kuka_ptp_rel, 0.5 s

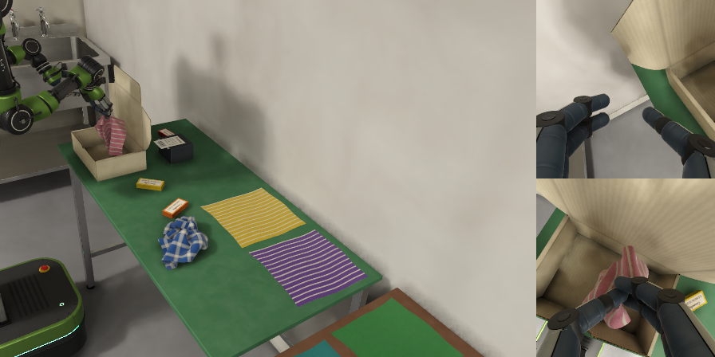R joints -23 -4 113 29 -93 78, 468 -22 216, 45 0 -90, 49 -84 24, 0, tips 0 -6 141, 12 -4 144, -12 2 146. L joints 15 -27 128 34 -85 26, 432 230 240, 79 4 -61, -35 -79 -51, 36, tips 0 28 146, 12 -26 147, -12 -25 146. Torso joints 842. Base. Camera -137 -1827 1071, 54 66 -52, 80 -59 9

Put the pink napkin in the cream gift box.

R: PTP_REL {A1 -2.35, A2 4.00, A3 -6.96, A4 -6.11, A5 -4.23, A6 -13.99}
L: PTP_REL {A1 2.05, A2 -1.87, A3 -1.66, A4 -4.40, A5 3.76, A6 -22.23}
L: GRIP(35.8)
